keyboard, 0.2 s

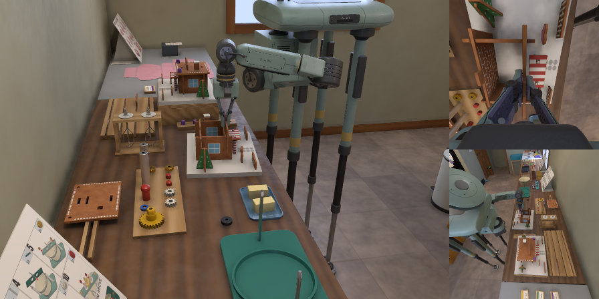R 6 544 1317, 0 100 -1, 100 0 8, 5. Base. Camera 678, 0 45 89, 100 -1 0

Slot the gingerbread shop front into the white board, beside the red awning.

> f5 x5
